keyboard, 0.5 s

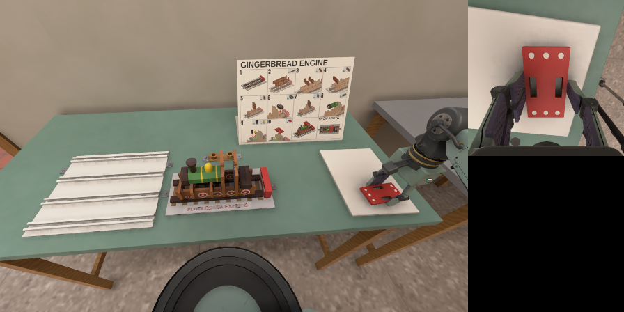R 448 471 284, 0 100 -1, 17 -1 -99, 57. Base. Head -5 48. Camera 500, 0 74 67, 100 0 0

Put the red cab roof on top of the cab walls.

> r9 x1
